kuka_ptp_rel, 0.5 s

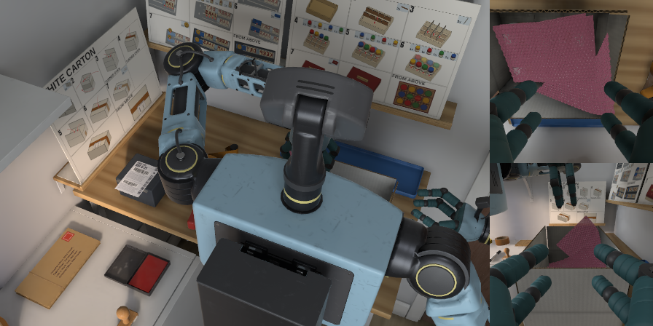R joints -20 37 19 116 130 -89 11, 324 -198 1101, -1 100 0, 100 1 0, 43, tips 19 -30 131, 19 30 131, -19 30 131, -19 -30 131. L joints 98 32 -76 132 100 -101 11, 310 61 1157, 14 1 -99, -1 100 0, 64, tips 19 40 131, 19 -41 131, -19 -40 131, -19 40 131. Torso joints 789. Base. Camera -452 -136 1993, 61 29 -74, 42 -91 -1

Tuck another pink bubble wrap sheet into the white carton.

R: GRIP(43.5)
L: PTP_REL {A1 -4.19, A2 10.32, A3 0.23, A4 -5.46, A5 0.25, A6 -1.03, A7 -15.57}
L: GRIP(21.1)
L: SET_thumb({thumb_x 0.0, thumb_y -21.0, thumb_z -3.8})
L: SET_index({index_x 0.0, index_y 27.0, index_z -5.8})
L: SET_middle({middle_x 0.0, middle_y 26.9, middle_z -5.7})
L: SET_ring({ring_x 0.0, ring_y -26.8, ring_z -5.7})
